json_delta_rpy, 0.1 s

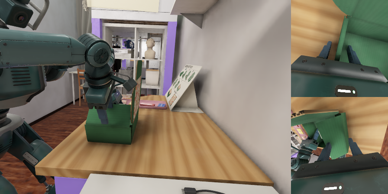R 458 -144 119, 0 50 -86, 0 -86 -50, 55. L 476 105 24, 55 5 -83, 1 -100 -5, 50. Base. Camera 590 -614 285, -3 97 -23, 100 4 5

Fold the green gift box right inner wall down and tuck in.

{"right": {"position": {"x": 1.0, "y": 9.7, "z": -8.5}, "rotation": {"roll": -1.8, "pitch": 0.0, "yaw": 0.0}}}
